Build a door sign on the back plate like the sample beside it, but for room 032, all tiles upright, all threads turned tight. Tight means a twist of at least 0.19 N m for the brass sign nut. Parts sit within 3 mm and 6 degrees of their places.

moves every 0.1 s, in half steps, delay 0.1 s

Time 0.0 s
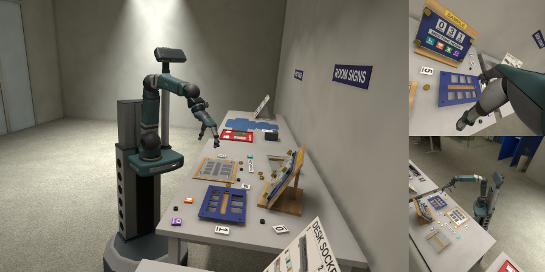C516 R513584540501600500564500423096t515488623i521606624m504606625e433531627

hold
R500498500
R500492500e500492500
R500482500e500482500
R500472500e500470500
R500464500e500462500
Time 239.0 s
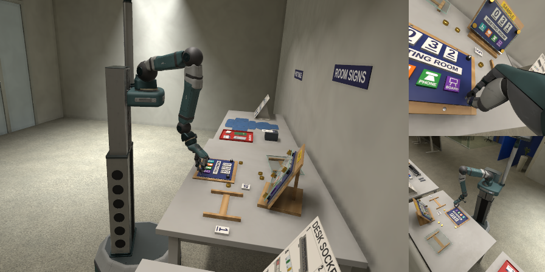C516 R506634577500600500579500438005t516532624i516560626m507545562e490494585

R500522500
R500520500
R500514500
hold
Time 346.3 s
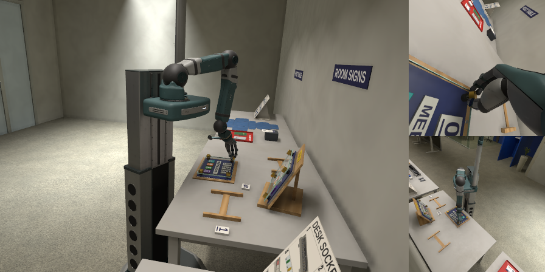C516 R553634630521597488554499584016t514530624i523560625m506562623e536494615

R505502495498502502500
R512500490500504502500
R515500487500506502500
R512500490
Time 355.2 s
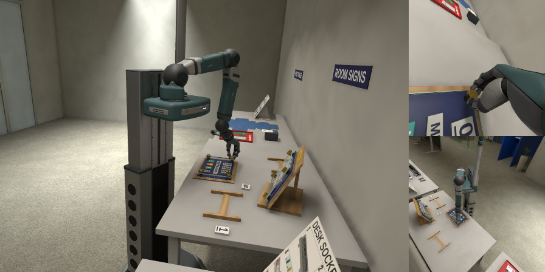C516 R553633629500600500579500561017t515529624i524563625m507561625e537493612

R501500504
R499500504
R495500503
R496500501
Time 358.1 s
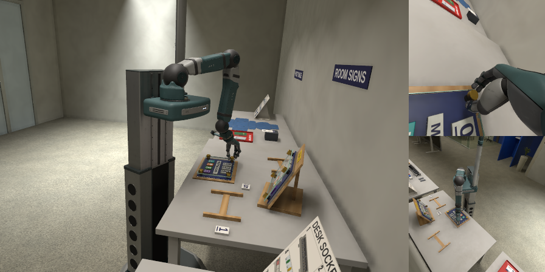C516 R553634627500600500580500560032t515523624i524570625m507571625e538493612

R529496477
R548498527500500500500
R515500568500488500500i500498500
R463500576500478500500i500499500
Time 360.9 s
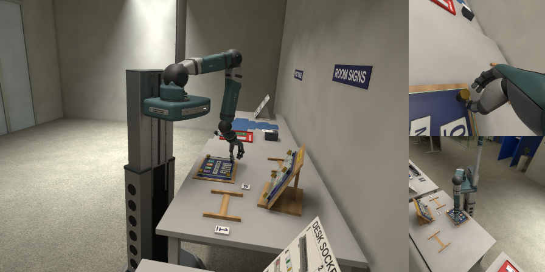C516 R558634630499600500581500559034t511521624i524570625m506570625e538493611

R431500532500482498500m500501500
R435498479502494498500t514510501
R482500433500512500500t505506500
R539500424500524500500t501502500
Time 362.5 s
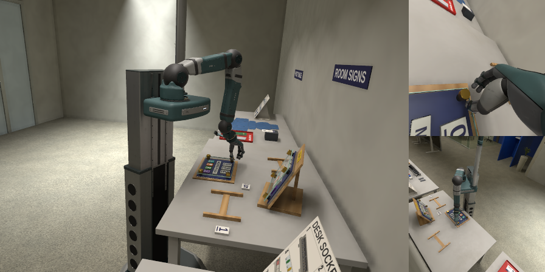C516 R558634630499600500581500559034t511521624i524570625m506569625e538493611

R433498532500482498500m500501500
R437498480502494498500t512511500
R483500431500512500500t504506500
R537500424500524500500t501501500
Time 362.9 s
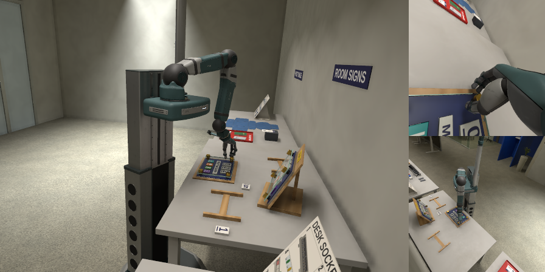C516 R548634629501600500577499563034t516524624i524570625m507576626e536493614

R568502464500520502500m499493499
R564504516500506502500t499499500
R519500563500488500500m500499500
R461498574500478500500
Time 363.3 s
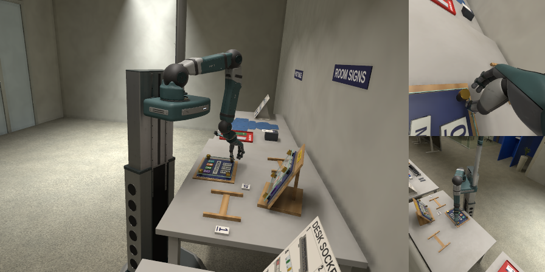C516 R558634630500600500581500559034t511521624i524570625m506570625e538493611

R431498532500482500500
R437498480502494498500t513511500
R485500432500512500500t505506499
R537500424500524500500t501501500
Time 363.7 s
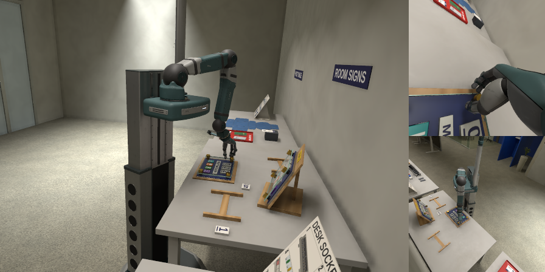C516 R548634629501600500577499563034t516524624i524570625m508577626e536494614

R568502464500520502500
R564502516500506502500t499499500m499494499
R519500563500488500500t499500500m500499500
R463500574500478500500
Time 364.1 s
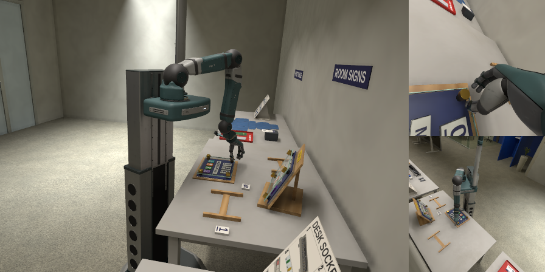C516 R558634630500600500581500559034t511520624i524570625m506570625e538493611

R431498532500482498500
R437498480502494498500t512511500
R483500431500512500500
R537500424500524500500t501501500
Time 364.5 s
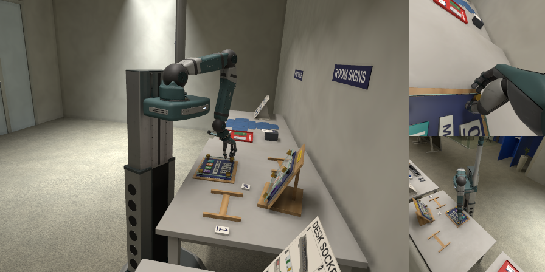C516 R548634629501600500577499563034t516524624i524570625m508577627e536494614

R568502464500520502500
R564502516500506502500t499499500m499494498
R519500563500488500500m500498499
R463500574500478500500
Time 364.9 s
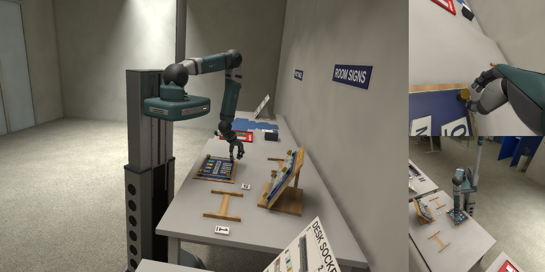C516 R558634630500600500580500559034t511521624i524570625m506570625e538493611

R431498532500482500500
R435498479502494498500t514511501m500500501
R483500431500512500500t505506500
R539500424500524500500t501502500
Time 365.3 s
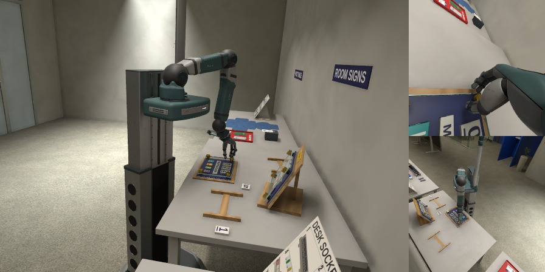C516 R548634629501600500577499563034t516524625i524570625m508577627e536494614

R568502464500520502500t499499500m498493498
R564502516500506502500m499494498
R519500563500488500500
R468498571500480500500m500501500
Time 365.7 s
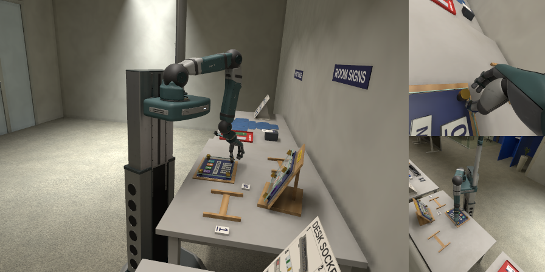C516 R558634630500600500580500559035t511520625i524570625m506570625e538493611

R461498525500488500500t505503500m500501500
R485498475502504498500t513511500
R499500461t507510499
R502500480500504500500t501503499
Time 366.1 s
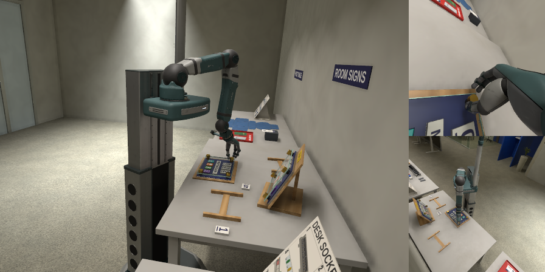C516 R553634630500600500579500561031t516524624i524570625m506571625e537493613

R499500496t499500500
Rt498498500
hold
hold
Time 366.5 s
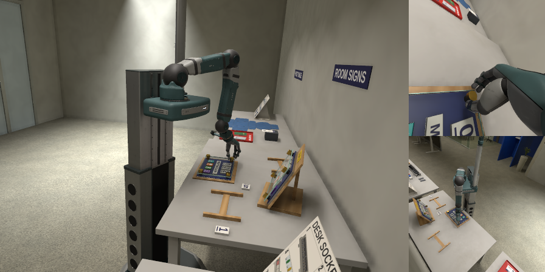C516 R553634629500600500579500561032t516524624i524570625m506571625e537493613

hold
hold
hold
R500500498
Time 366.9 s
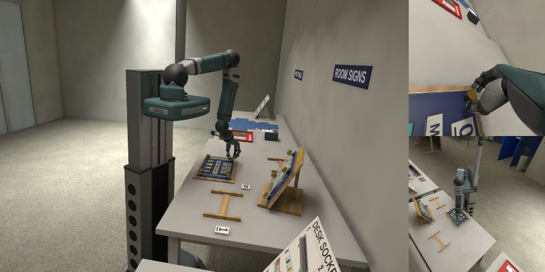C516 R553634629500600500579500561032t515523624i524570625m506571625e537493613

hold
hold
R500486500
R500472500
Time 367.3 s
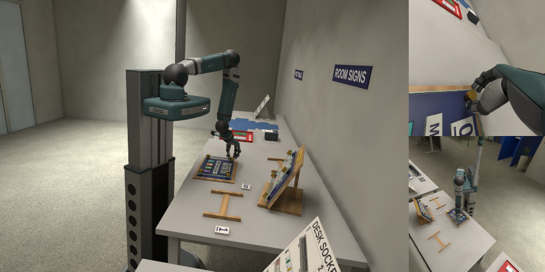C516 R553633629500600500579500561032t515523624i524570625m506571625e537493612

R500476500
hold
hold
R500500500
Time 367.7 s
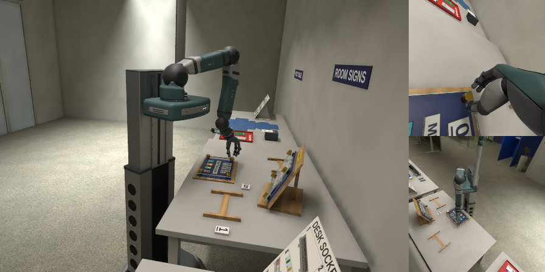C516 R553630629500600500579500561032t515523624i524570625m506571625e537490612

hold
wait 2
R500498502
hold
hold
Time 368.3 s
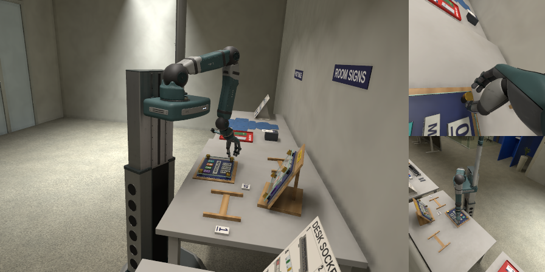C516 R553630629500600500579500561032t515523624i524570625m506571625e536489612

hold
Rt500499501i500502501m500499500
Rt500492502i499511502m499492496
Rt499479502i496523502m499476477
Rt500471499i496529498m499476462
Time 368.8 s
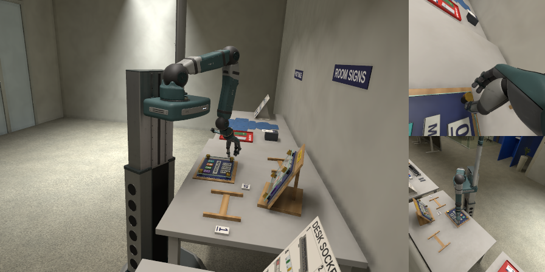C516 R553630629500600500579500561041t515514626i523582628m504559618e536489612

Rt500473497i493523496m502485462
Rm501495476
Ri496505498
Rm500499494
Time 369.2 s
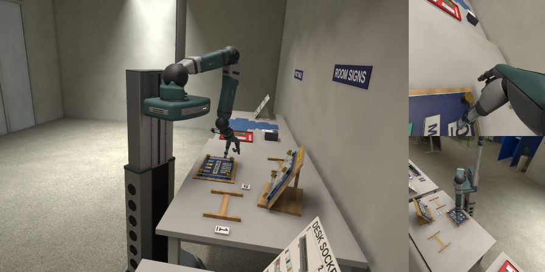C516 R553630629500600500579500561070t515488623i516605624m506543579e536489612

Rm500500495
hold
B499500500
B492500502
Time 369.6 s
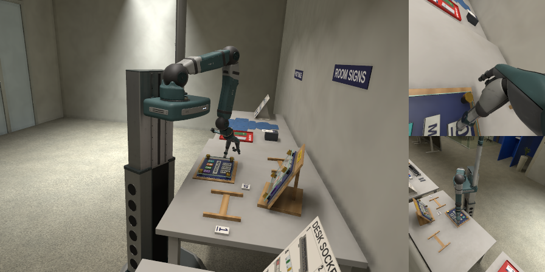C516 R553630629500600500579500561071t515488623i515605624m506543574e536489612

B479500506
R496500501 B465500510
B453499513
B445499515
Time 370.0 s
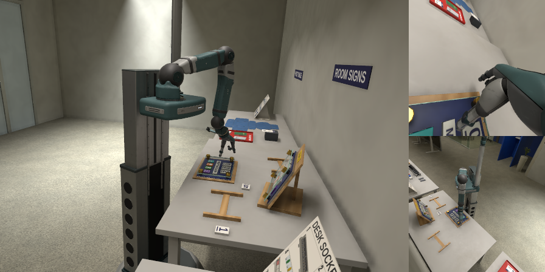C516 R541630638500600500577500563071t515488623i515605624m506543574e525489621

B438499516
B433499516
B432499518
B434499518
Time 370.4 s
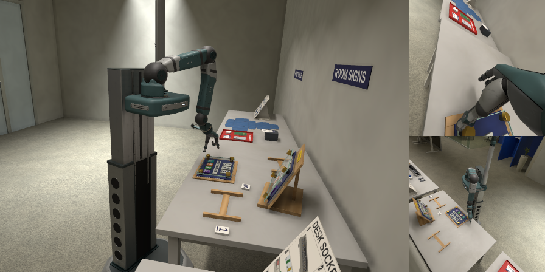C516 R515630657500600500574500567071t515488623i515605624m506543574e501489638

B439499516
B447499514
R502500498 B457499511
B469500508
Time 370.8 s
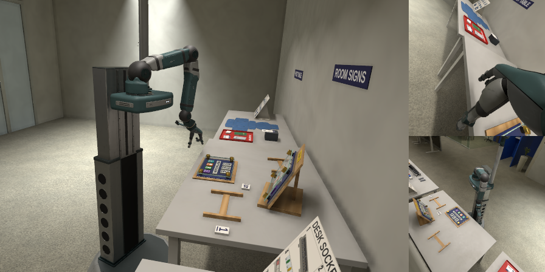C516 R493630671500600500571500570071t515488623i515605624m506543574e479489652

B482500504
hold
hold
hold
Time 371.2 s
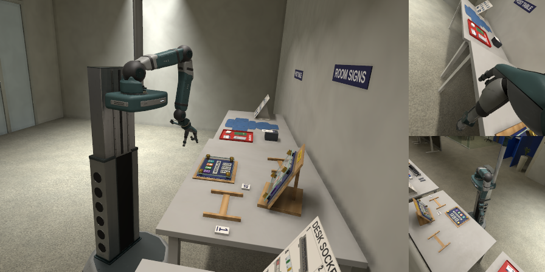C516 R489630674500600500571500570071t515488623i515605624m506543574e475489655

hold
hold
hold
R528502491500506500500t500508502i500493502
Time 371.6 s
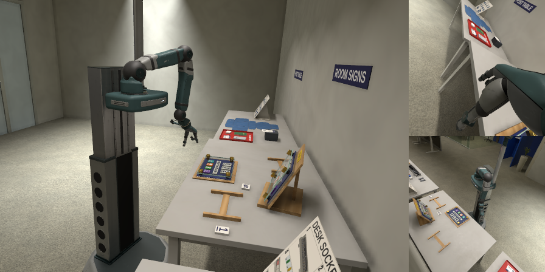C516 R488630674500600500571500571071t515488623i515605624m506543574e475489655

R554502482500514500500t500516501i500482498
R579504472500520500500t500515500i500483497
R592504465500522500500t500511496i500487490
R600506456500524500500t500508491i501488485
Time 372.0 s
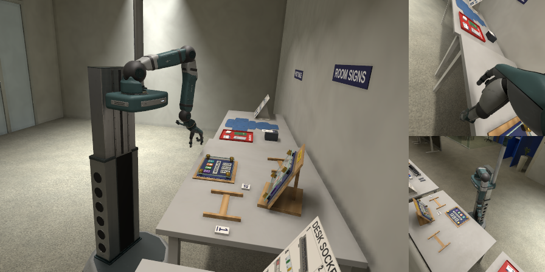C516 R503631669500600500579500561045t515505623i515585620m506543574e481490648

R599504450500524500500t500511484i501489488
R596504443500524498500t501510486i501491493
R593504438500522498500t501510491i500498498
R590506434500522500500t500503496i500498499
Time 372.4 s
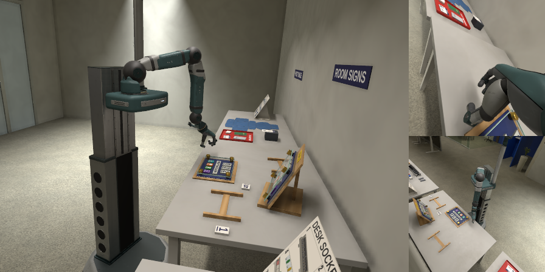C516 R522632659500600500588500547026t516517608i516573608m506543574e489492637

R587504429500522500500t500504499
R583504426500522500500t500503499i501496499
R580504424500520500500t500502500i500499500
R577504419498520498500t500503499i500495499m500500499
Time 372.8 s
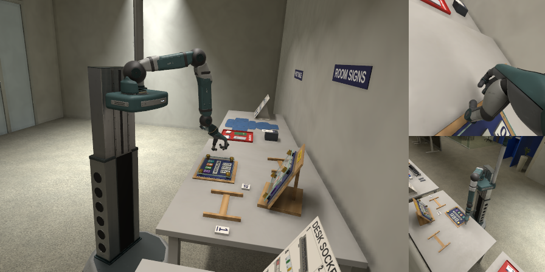C516 R539633645499600500594501533021t516521606i517571607m506543574e495494625

R571504418500520498500t501500500i499501500m500500501
R559504426500518500500t501499500i500502500m500500501
R544502439500514500500t500499501
R526500462
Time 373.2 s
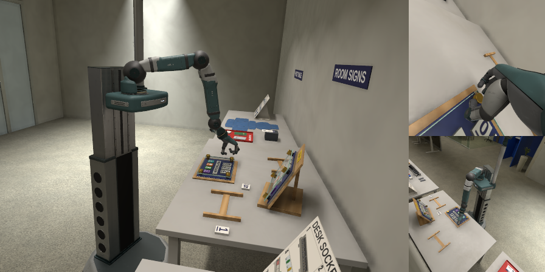C516 R551634631500600500598500521021t517521606i517572607m506543575e498497615

R509500483
hold
hold
R486506511500498500500
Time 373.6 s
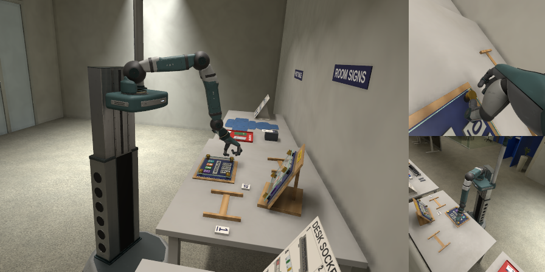C516 R553634629500600500598500520021t517522607i517572607m506543575e499497614

R471512523500494500500
R467522524500494500500
R475528512
R486522497
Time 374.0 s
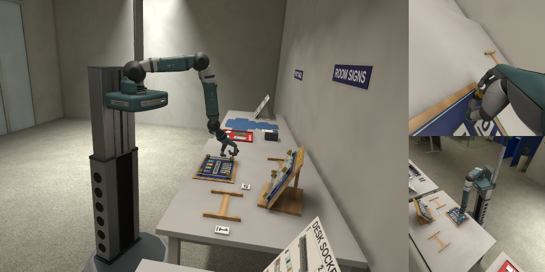C516 R547638633500600500597500523021t517522607i517572607m506543575e499500617

R499510485500502500500
R506502479500504500500
R509500475500506500500
R506500479i498500501
